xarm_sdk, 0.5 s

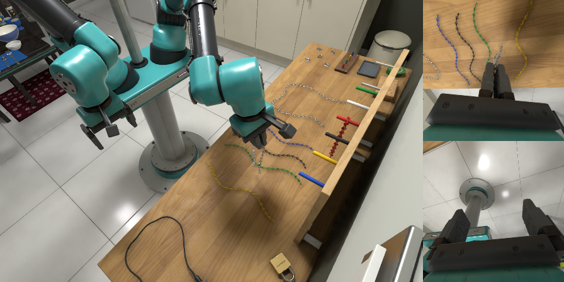R 470 -338 1002, 0 0 -100, 0 -100 0, 94. L 758 -90 974, 18 12 -98, -18 -97 -15, 6. Camera 988 -419 1472, -50 39 -78, 69 72 -9
right.set_servo_cartesian([469.9, -338.2, 1002.0, -180.0, 0.0, 0.0])
right.set_gripper_position(850)
left.set_servo_cartesian([757.6, -90.4, 974.1, -171.1, -9.0, -12.1])
left.set_gripper_position(53)

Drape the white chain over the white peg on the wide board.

right.set_servo_cartesian([470.0, -338.1, 1002.0, -180.0, 0.0, 0.0])
left.set_servo_cartesian([783.3, -34.2, 1031.5, -164.0, -11.5, -32.4])
left.set_gripper_position(0)
